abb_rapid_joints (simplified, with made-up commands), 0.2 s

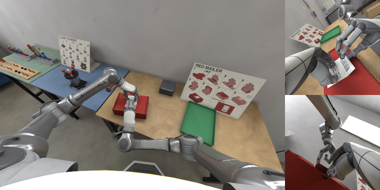R joints 31 4 -90 82 -72 -96 102, 492 125 112, 92 -1 -40, 40 0 92, 21, tips 15 30 135, 26 68 135, 6 68 135, -11 43 71. L joints 35 42 -37 110 79 -75 -37, 562 137 95, 0 -1 -100, 1 100 -1, 31, tips 15 -28 134, 26 -76 135, 7 -75 135, -11 -44 72. Torso joints 777. Base. Head 6 50. Camera 130 10 671, 64 7 -77, 11 -99 0
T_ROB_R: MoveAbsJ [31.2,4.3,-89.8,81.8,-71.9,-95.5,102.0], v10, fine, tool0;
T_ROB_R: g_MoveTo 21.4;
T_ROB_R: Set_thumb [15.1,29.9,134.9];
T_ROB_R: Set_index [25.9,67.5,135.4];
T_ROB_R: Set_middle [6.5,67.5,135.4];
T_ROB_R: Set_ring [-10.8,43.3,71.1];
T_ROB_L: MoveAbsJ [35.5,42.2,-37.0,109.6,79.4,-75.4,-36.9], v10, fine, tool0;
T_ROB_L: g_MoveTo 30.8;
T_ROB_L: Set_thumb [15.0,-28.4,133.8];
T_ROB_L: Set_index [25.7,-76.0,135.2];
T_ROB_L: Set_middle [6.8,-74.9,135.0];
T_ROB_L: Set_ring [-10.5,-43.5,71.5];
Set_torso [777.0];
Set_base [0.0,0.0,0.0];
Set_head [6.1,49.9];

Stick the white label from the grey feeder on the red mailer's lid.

T_ROB_R: MoveAbsJ [29.9,3.9,-90.7,84.5,-73.4,-97.0,99.5], v100, fine, tool0;
T_ROB_R: g_MoveTo 11.6;
T_ROB_R: Set_thumb [17.4,39.6,132.3];
T_ROB_R: Set_index [25.9,66.8,135.5];
T_ROB_R: Set_middle [6.5,67.6,135.4];
T_ROB_R: Set_ring [-10.9,43.9,71.0];
T_ROB_L: MoveAbsJ [34.9,41.7,-37.2,108.2,79.5,-74.6,-38.6], v30, fine, tool0;
T_ROB_L: g_MoveTo 39.0;
T_ROB_L: Set_thumb [13.9,-21.2,135.4];
T_ROB_L: Set_index [25.6,-75.9,135.7];
T_ROB_L: Set_middle [6.7,-76.8,135.8];
T_ROB_L: Set_ring [-10.5,-43.5,71.8];
